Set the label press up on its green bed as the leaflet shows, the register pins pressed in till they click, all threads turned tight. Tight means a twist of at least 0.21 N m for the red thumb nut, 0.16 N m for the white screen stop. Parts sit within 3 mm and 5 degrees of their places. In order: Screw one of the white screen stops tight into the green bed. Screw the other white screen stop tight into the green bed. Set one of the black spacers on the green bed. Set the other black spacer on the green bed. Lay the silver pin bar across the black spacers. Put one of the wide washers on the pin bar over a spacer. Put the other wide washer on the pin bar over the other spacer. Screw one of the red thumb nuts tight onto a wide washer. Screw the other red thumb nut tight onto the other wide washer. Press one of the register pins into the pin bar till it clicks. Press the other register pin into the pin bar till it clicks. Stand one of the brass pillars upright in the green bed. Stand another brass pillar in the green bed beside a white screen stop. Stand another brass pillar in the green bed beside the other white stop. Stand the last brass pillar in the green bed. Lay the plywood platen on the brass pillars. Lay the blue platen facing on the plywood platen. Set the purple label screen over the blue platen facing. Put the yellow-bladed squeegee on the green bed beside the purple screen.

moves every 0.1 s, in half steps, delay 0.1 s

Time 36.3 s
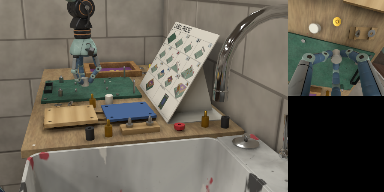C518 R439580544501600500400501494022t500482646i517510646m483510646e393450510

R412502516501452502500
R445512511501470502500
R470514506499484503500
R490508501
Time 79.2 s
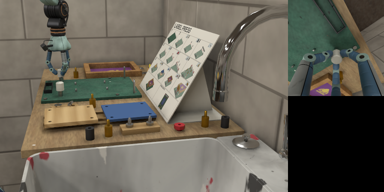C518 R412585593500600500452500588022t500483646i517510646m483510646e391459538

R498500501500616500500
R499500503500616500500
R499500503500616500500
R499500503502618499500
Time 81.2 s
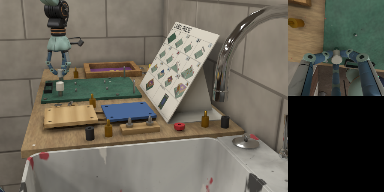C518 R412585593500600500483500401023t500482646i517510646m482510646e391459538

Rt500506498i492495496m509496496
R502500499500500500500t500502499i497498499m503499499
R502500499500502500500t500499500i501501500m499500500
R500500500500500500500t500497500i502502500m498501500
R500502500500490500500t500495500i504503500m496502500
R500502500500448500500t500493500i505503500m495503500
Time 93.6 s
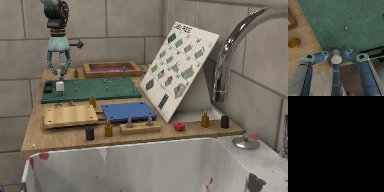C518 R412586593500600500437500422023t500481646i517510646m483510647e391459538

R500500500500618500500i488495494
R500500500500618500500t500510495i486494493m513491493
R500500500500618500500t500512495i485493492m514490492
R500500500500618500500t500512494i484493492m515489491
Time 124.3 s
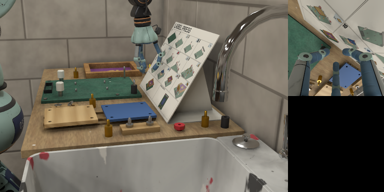C518 R502570548511599503539499408038t500473647i523514647m476514647e427459524

R515504374501500497500
R515506374
R515506374499500496500
R514506372
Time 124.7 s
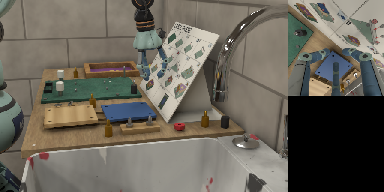C518 R506571520514599504539499408038t500473647i523514647m476514647e427458514

R514504372499502498500
R515504374499502498500
R514506372499500496500
R514506372499500496500
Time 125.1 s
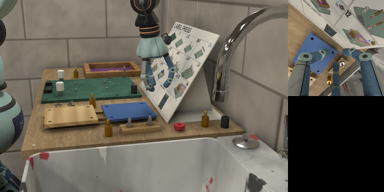C518 R509572492515599505539498408038t500473647i523514647m476514647e430460503

R515504374
R521506378499500496500
R544514389500502494500
R569520412501502491500
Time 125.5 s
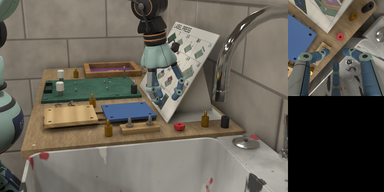C518 R515574466518598505538498408038t500473647i523514647m476514647e436467491

R594524467500502489500
R610528518500502487500
R615528551502502487500
R614528564502500487500
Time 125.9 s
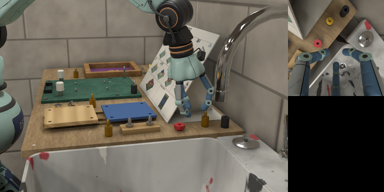C518 R538579466525596506537496407038t500473647i523514647m476514647e448482488

R604526565502500489500
R588524564501502491500
R563518558
R537514546501500496500
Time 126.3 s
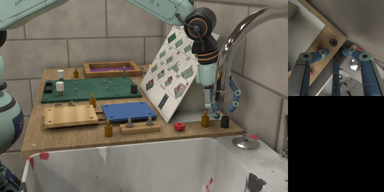C518 R556585478530595507536495407038t500473647i523514647m476514647e457496493

R518506528
hold
R501500504
hold
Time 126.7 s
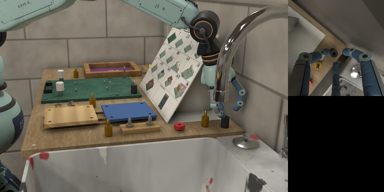C518 R559585481531595507536495407038t500473647i523514647m476514647e458498494

R501502502
R501518502
R499534503
R499538503
R500534500
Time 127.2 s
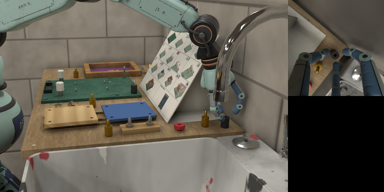C518 R559589482531595507536495407038t500473647i523514647m476514647e459500494

R500520500
R500506500
hold
hold
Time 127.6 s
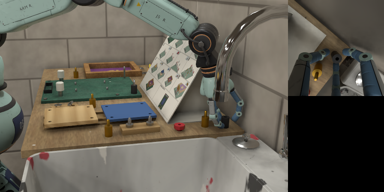C518 R558594482532595507536495407038t500473647i523514647m476514647e460502494

Rt500506500i495497500m504497500
hold
Rt500506500m504497500
Rt500506500i495497500m505497500
Rt500506500i495497500m505498500
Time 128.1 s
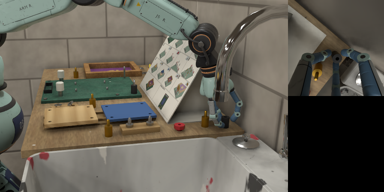C518 R558594482532595507536495407028t500479647i519511647m480511647e460502494

Rt500506500i495497500m505498500
Rt500502500i497498500m503499500
Rt500505497i494496497m506496497
Rt500509495i489493493m511493494
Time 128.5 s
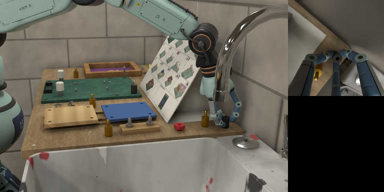C518 R558594482532595507536495407021t500483648i517510648m483510648e460502494

Rt500512494i485491491m514491492
R499498498i486492492
R498484488
R494466477
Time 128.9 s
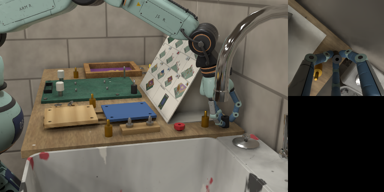C518 R558594482532595507536495407018t500484647i515509646m484509646e460501494

R483452464
R467446454
R442438455
R418432461
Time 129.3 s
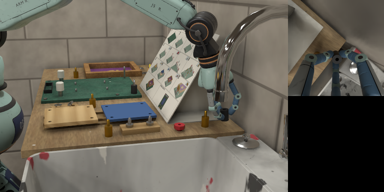C518 R553583473532594507536495407018t500484647i515509646m484509646e453489490

R405428464
R405430470
R404436493
R406442522
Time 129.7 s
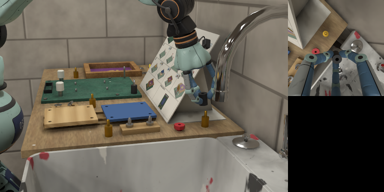C518 R533567466533594507536495407018t500484647i515509646m484509646e438469491

R420460562
R440482595i488492494m514493493
R455498613
R465504618
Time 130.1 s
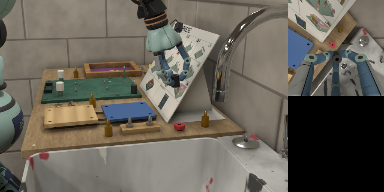C518 R518560478533594507536495407018t500484647i515509646m484509646e427458498

R468506619
R468506619
R468506619
R470506619
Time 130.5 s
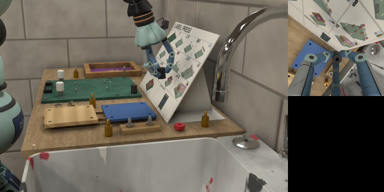C518 R510562507532595507536494407018t500485647i515509646m484509646e418452510

R470506619
R470506619
R469506617
R469506617
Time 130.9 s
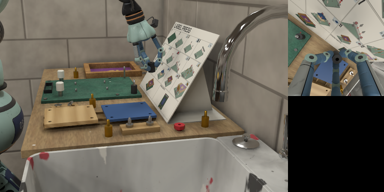C518 R502563533532595507536494407018t500485647i515509646m484509646e415451518

R469506617
R469508617
R469508617
R469506617
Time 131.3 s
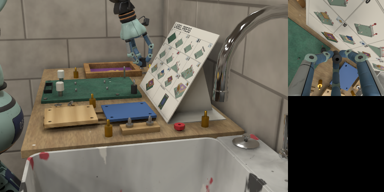C518 R495565558532595506536494407018t500485647i515509646m484509646e414452526

R470506619
R468508619
R469506617
R469506617
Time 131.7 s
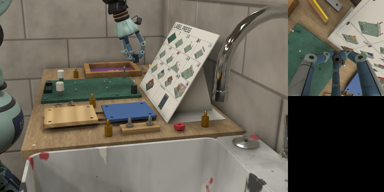C518 R488566584531595506536494407018t500485647i515509646m484509646e416455537

R469508617
R468510609
R470518583
R472530546
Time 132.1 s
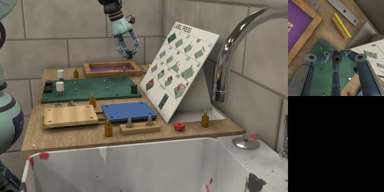C518 R481568609531595507536494407018t500485647i515509646m484509646e417461549

R477534519
R484530503
R493518498
hold
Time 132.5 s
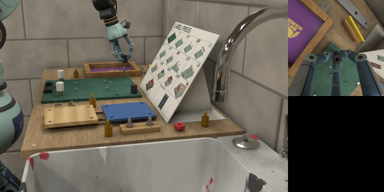C518 R477575612531595507536495407018t500485647i515509646m484509646e417463552

hold
hold
hold
R500504500499500503500
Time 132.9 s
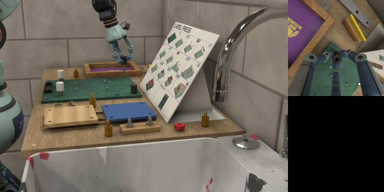C518 R477575612531595507536495407018t500485647i515509646m484509646e417463552

R503506501498500507500
R503508501497500510500
R503508501497500510500
R501506502500500506500m514492492
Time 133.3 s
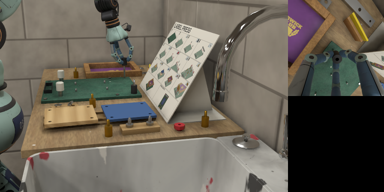C518 R477576612526597505537495407018t500485647i515509646m484509646e419465553

R500506500
R500508500
R500510500
R500510500
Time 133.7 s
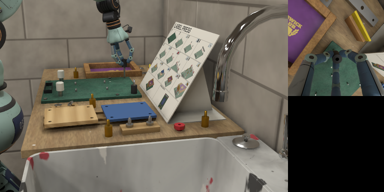C518 R477578613525597506537496407018t500484647i515509646m484509646e420466553

R500508500
hold
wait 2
R500502500
R500506500
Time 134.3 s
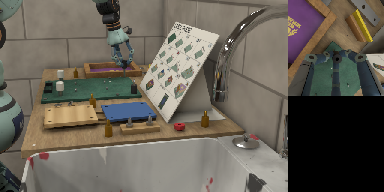C518 R477579613525597506537496407018t500484647i515509646m484509646e420466554

R500516500
R500528500
R500540500
R500546500
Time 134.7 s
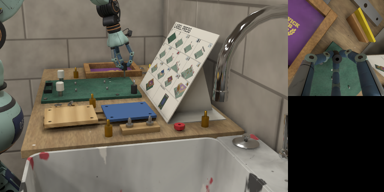C518 R477583613525597506537496407018t500484647i515509646m484509646e421468555

R500538500
R500526500
R500514500
hold
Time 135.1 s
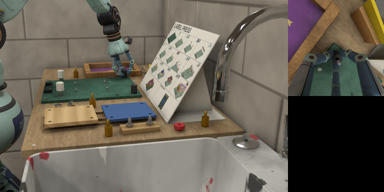C518 R477591613525597506537496407018t500485646i515509646m484509646e423472558

hold
R500502500t500505498i493496497m507496497
R500500500t500499500i499500500m500500501
Rt500498500i502501500m498501500
R500496500t500496500i503502500m497502500
R500478500t500491499i507504499m493504499
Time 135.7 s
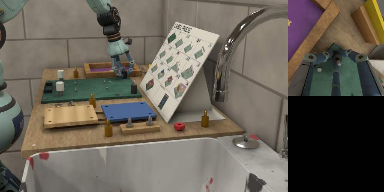C518 R477591613525597506537496407023t500482647i517510647m482510647e423471558

R500456500t500491500m493504500
R499440498t500494500i504502500m496502500
R502436493498494501500
R513450470491472505500
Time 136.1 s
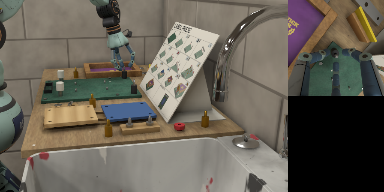C518 R477581612525597506537496407036t500474646i523513646m477513646e421468555

R526470440484448510500
R539482412481428513500
R543486400482416515500
R539490406484416516500
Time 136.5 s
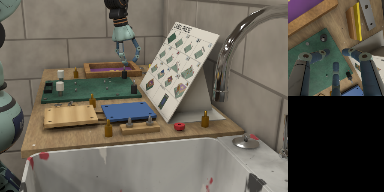C518 R483574598516599504573491432036t500474647i523513646m477513646e422463547

R535494418488428513500
R528502439491446510500
R516508462494464508500
R508506480498482505500
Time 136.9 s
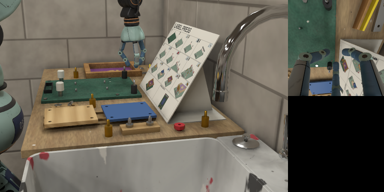C518 R490574582505600501597495475036t500474647i523513646m477513646e426463540

hold
hold
hold
hold
B500502500
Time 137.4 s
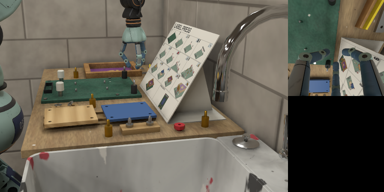C518 R490574580504600501598496479036t500474647i523513646m477513646e428464539

B500506500
B500511500
B500516500
B500520500
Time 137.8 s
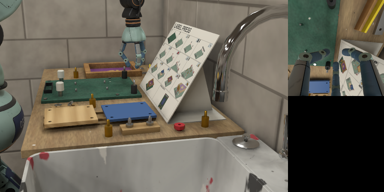C518 R490574583504600501598496479036t500474647i523513646m477513646e427464541

B500523500
B501526500
B501530500
B501533500
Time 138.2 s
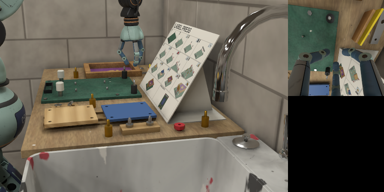C518 R487574595504600501598496479036t500474647i523513646m477513646e425464554

B500535500
B500535500
B500536500
B501537500
